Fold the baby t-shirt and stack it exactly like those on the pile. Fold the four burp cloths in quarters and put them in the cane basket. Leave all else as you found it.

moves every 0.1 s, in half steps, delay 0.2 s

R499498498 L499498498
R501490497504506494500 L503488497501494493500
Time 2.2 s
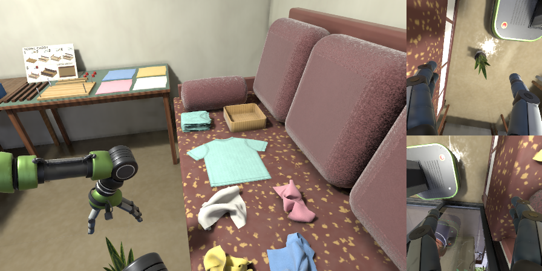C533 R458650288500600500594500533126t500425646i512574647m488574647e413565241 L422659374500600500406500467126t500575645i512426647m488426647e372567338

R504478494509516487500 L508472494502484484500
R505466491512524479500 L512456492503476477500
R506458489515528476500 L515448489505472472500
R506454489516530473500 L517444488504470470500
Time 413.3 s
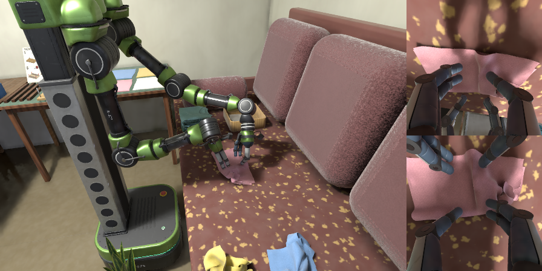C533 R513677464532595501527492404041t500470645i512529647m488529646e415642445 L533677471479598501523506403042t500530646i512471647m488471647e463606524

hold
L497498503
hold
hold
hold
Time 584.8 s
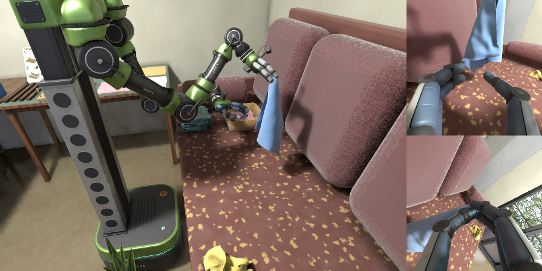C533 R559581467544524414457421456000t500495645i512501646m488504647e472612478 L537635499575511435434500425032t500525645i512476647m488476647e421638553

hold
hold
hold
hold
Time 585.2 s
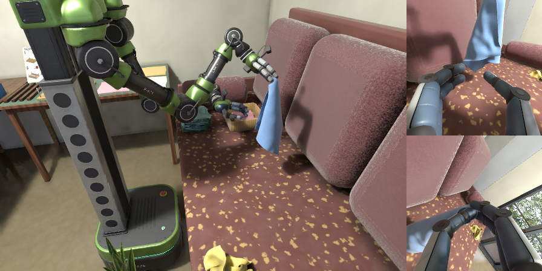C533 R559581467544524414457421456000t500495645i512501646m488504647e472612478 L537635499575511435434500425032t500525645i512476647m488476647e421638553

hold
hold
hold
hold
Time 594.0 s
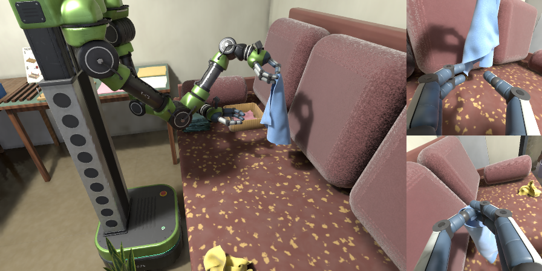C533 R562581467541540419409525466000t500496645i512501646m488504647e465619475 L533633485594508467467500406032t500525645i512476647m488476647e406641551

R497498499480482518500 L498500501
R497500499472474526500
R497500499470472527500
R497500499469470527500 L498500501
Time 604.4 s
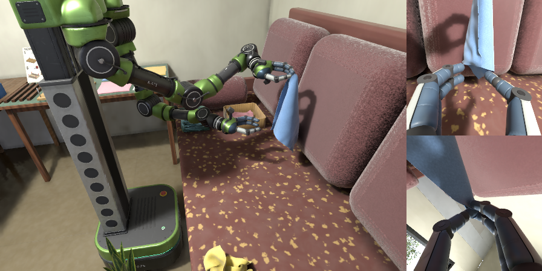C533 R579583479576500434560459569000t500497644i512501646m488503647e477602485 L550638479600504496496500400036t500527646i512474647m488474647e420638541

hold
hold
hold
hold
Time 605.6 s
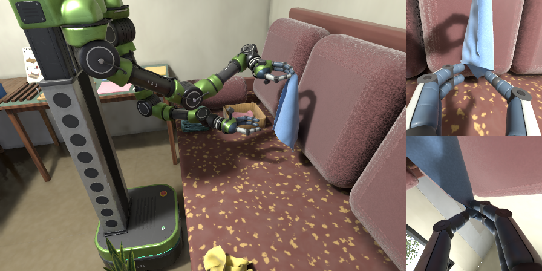C533 R579583479576500434560459569000t500497644i512501646m488503647e477602485 L550638479600504496496500400036t500527646i512474647m488474647e420638541

hold
hold
hold
hold
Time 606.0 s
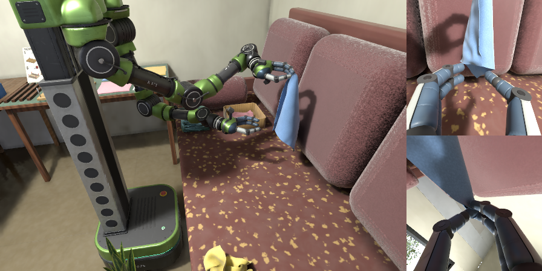C533 R579583479576500434560459569000t500497644i512501646m488503647e477602485 L550638479600504496496500400036t500527646i512474647m488474647e420638541

hold
hold
hold
hold
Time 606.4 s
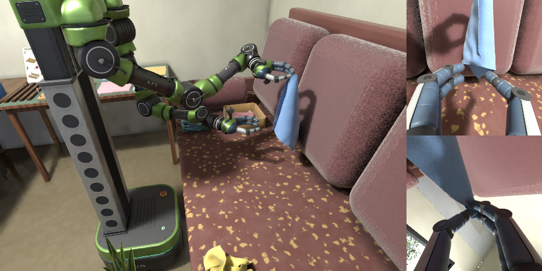C533 R579583479576500434560459569000t500497644i512501646m488503647e477602485 L550638479600504496496500400036t500527646i512474647m488474647e420638541

hold
hold
hold
hold
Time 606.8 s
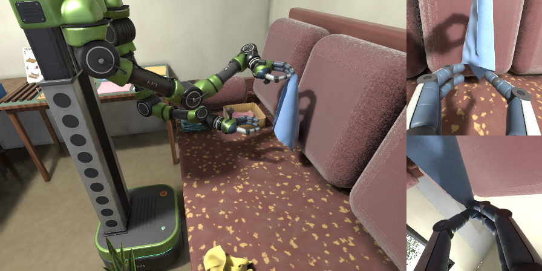C533 R579583479576500434560459569000t500497644i512501646m488503647e477602485 L550638479600504496496500400036t500527646i512474647m488474647e420638541

hold
hold
hold
hold
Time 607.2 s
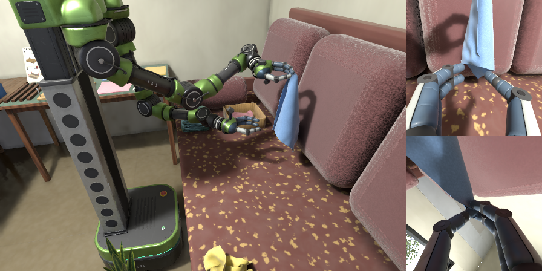C533 R579583479576500434560459569000t500497644i512501646m488503647e477602485 L550638479600504496496500400036t500527646i512474647m488474647e420638541

hold
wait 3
L520498491500494500500
L540498482501488502500
L558496474501486502500
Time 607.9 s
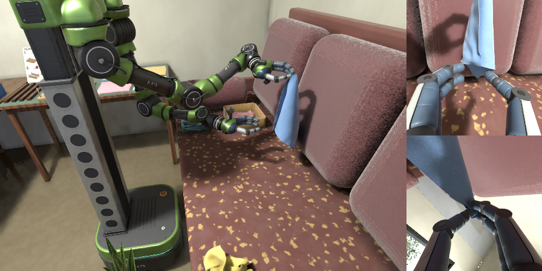C533 R579583479576500434560459569000t500497644i512501646m488503647e477602485 L550638479600504496496500400036t500527646i512474647m488474647e420637541

L562496472499486503500
L560496482499490503500
L554496493
L550496504
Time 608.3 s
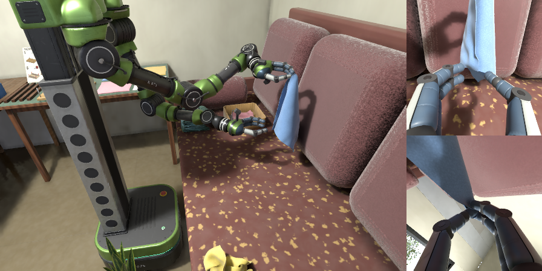C533 R579583479576500434560459569000t500497644i512501646m488503647e477602485 L559638475600505503503500400036t500527646i512474647m488474647e430633534

L546498510
L532496507
L518498505
hold
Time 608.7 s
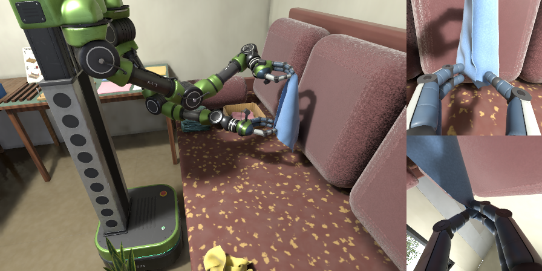C533 R579583479576500434560459569000t500497644i512501646m488503647e477602485 L568638475600506505505500400036t500527646i512474647m488474647e436630532

hold
hold
hold
hold
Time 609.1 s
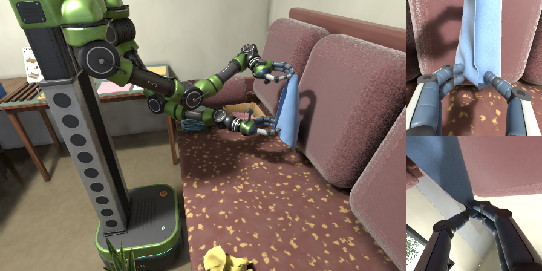C533 R579583479576500434560459569000t500497644i512501646m488503647e477602485 L569638476600506505505500400036t500527646i512474647m488474647e437629532

hold
hold
hold
hold
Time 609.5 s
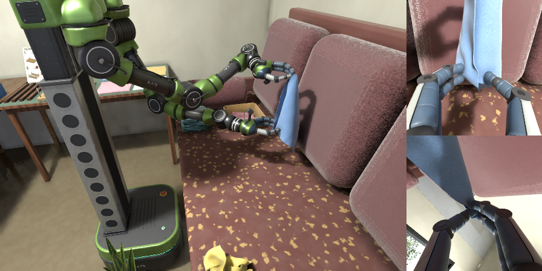C533 R579583479576500434560459569000t500497644i512501646m488503647e477602485 L569638476600506505505500400036t500527646i512474647m488474647e437629532

Lt500496500i500505500m500504500
Lt500495500m500505500
Lt500495500i500505500m500505500
Lt500495500i500505500m500505500
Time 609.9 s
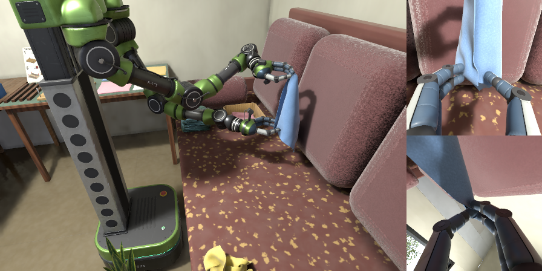C533 R579583479576500434560459569000t500497644i512501646m488503647e477602485 L569638476600506505505500400034t500527646i512475647m488475647e437629532

Lt500495500i500505500m500505500
Lt500495500i500505500m500505500
Lt500495500i500505500m500505500
Lt500495500i500505500m500505500
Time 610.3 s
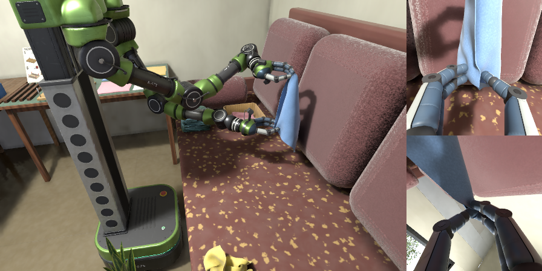C533 R579583479576500434560459569000t500497644i512501646m488503647e477602485 L569638476600506505505500400020t500519646i512482647m488482647e437629532

Lt500495500i500506500m500505500
Lt500495500i500506500m500505500
Lt500495500i500506500m500506500
Lt500495500i500506500m500506500
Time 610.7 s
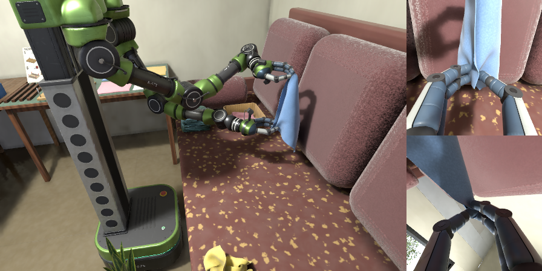C533 R579583479576500434560459569000t500497644i512501646m488503647e477602485 L569638476600506505505500400008t500513646i512488647m488488647e437629532

Lt500495500i500506500m500506500
Lt500495500i500506500m500506500
Lt500494499i500507499m500507499
Lt500493497i500507497m500506497
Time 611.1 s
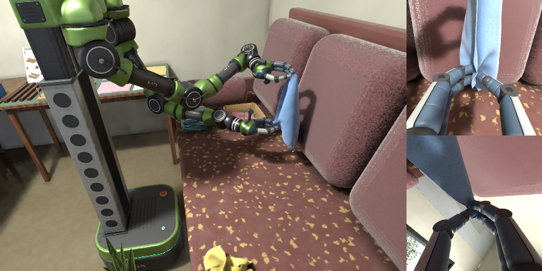C533 R579583479576500434560459569000t500497644i512501646m488503647e477602485 L569638476600506505505500400000t500509646i512493648m488493648e437629532

Lt500482491i500515493m500515493
Lt500473484i500522488m500521488
Lt500471482i500524487m500523487
hold
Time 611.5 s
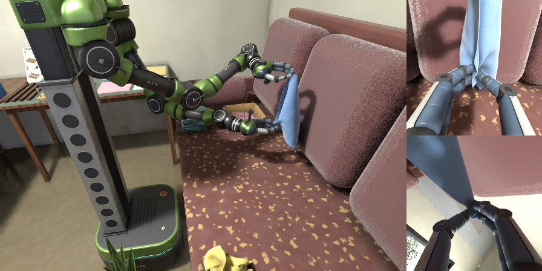C533 R579583479576500434560459569000t500497644i512501646m488503647e477602485 L569638476600506505505500400000t500509647i512495648m488494648e437629532

Lt500472483i500523487m500522488
hold
hold
L497498499
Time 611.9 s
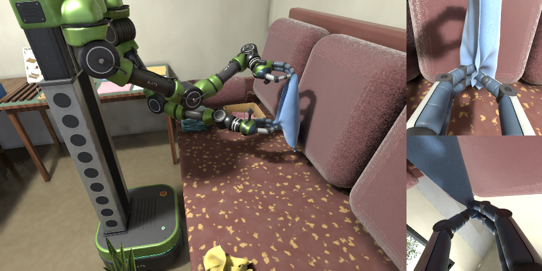C533 R579583479576500434560459569000t500497644i512501646m488503647e477602485 L569638476600506505505500400000t500507646i512496648m488496647e437629532

hold
hold
hold
hold
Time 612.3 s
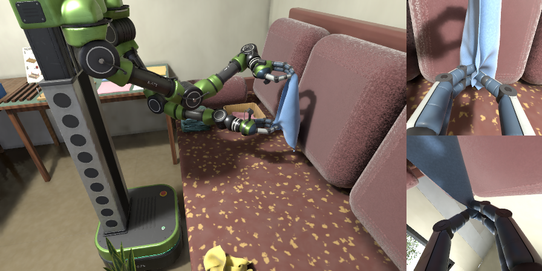C533 R579583479576500434560459569000t500497644i512501646m488503647e477602485 L569638475600506505505500400000t500507646i512496648m488496647e437629532

hold
L497496499
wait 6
L498496501
hold
hold
Lt500476486i500520489m500519490
L496496500t500489493i500507494m500507495
Lt500504498i500493498m500493499
Lt500510500i500488499m500488500
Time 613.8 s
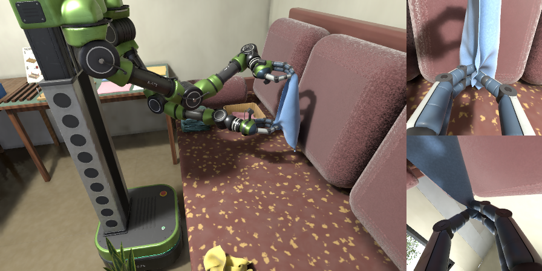C533 R579583479576500434560459569000t500497644i512501646m488503647e477602485 L570638475600506505505500400000t500507646i512496648m488496647e437629532

Lt500512501i500488500m500488500
Lt500508501i500492501m500492501
Lt500502500m500497500
Li500500501
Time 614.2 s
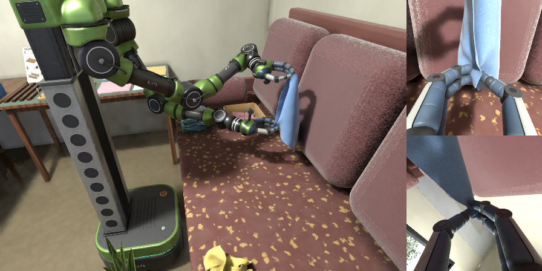C533 R579583479576500434560459569000t500497644i512501646m488503647e477602485 L569638475600506505505500400016t500517645i512484646m488484646e437629532

Lm500501500
Lt500498499i500502499m500502499
L496496500t500495498i500505498m500505499
L492496501m500504499
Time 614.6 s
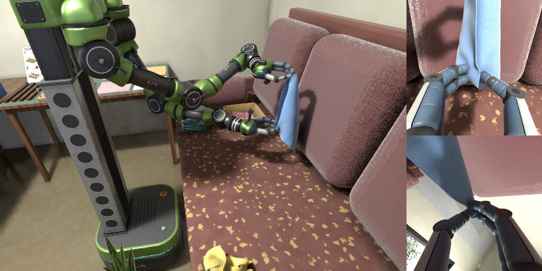C533 R579583479576500434560459569000t500497644i512501646m488503647e477602485 L569638475600506505505500400017t500518645i512483647m488483646e437629532

L489498500i500502499
L487498501t500499500
L489498500t500501501i500499501m500499501
Lt500502501
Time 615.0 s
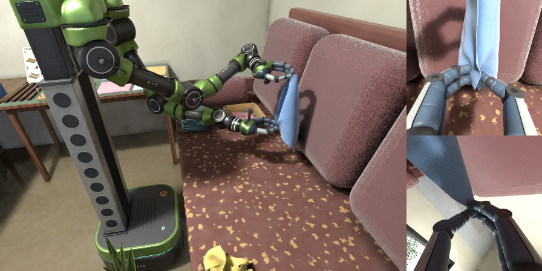C533 R579583479576500434560459569000t500497644i512501646m488503647e477602485 L569638475600506505505500400009t500513643i512487645m488487645e436630532

Li500499501
Lt500501501
hold
hold
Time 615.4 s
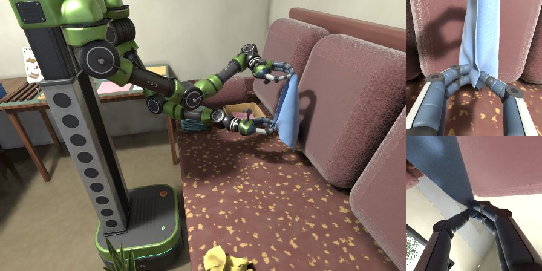C533 R579583479576500434560459569000t500497644i512501646m488503647e477602485 L568638475600506505505500400012t500515645i512486646m488486646e436630533

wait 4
L494496501
L491496500t500495498i500504499m500504499
Lt500486494i500511496m500511496
Lt500478489i500517493m500517493
Lt500480489i500516492m500517492
Li500514494
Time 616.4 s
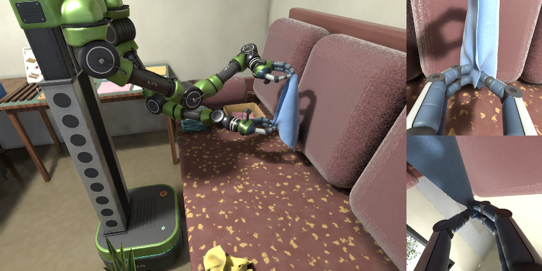C533 R579583479576500434560459569000t500497644i512501646m488503647e477602485 L567638475600506505505500400000t500507642i512492644m488492644e435630533

Lt500484491
hold
hold
hold
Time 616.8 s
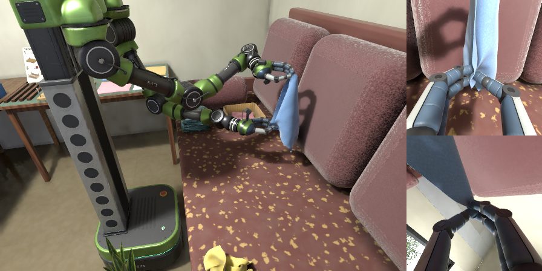C533 R579583479576500434560459569000t500497644i512501646m488503647e477602485 L567638475600506505505500400000t500506641i512493644m488493644e435630533

hold
hold
hold
hold
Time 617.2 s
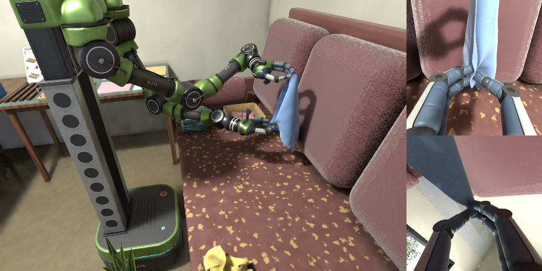C533 R579583479576500434560459569000t500497644i512501646m488503647e477602485 L567638475600506505505500400000t500506641i512493644m488493644e435630533

hold
hold
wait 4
R488502488508494494500 L486494508501508502500
R480506476517490490500 L477490517502514504500
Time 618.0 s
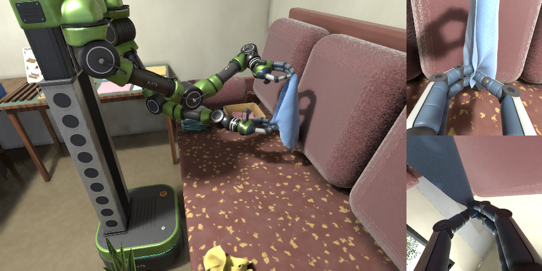C533 R579583479576500434560459569000t500497644i512501646m488503647e477602485 L567638475600506505505500400000t500506641i512493644m488493644e435630533

R471508465524484485500 L467486524501520506500
R469506461527484483500 L463484525501524506500
R467508460527482483500 L464484527501526506500
R469510461527484483500 L464484527501526506500
